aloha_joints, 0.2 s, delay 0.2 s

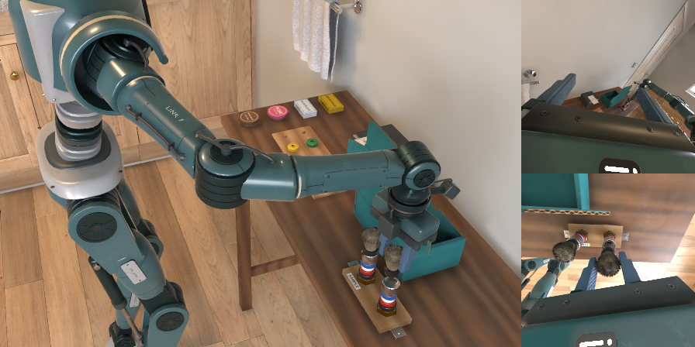R joints 60 74 -62 67 -96 87 -23, 433 -585 160, -1 2 -100, 23 -97 -2, 39. L joints -1 75 33 136 -70 37 8, 388 208 520, 65 -76 -7, -73 -64 23, 110. Torso joints 481. Base. Camera -71 -1198 962, 29 72 -63, 93 -38 -1
[-0.011, 1.309, 0.582, 2.379, -1.224, 0.652, 0.147, 1.00, 1.043, 1.290, -1.079, 1.162, -1.677, 1.513, -0.393, 0.35, 0.481, 0.000, 0.000, 0.000]

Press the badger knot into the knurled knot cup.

[-0.011, 1.309, 0.582, 2.379, -1.223, 0.652, 0.146, 1.00, 1.016, 1.275, -1.086, 1.133, -1.676, 1.468, -0.409, 0.26, 0.481, 0.000, 0.000, 0.000]
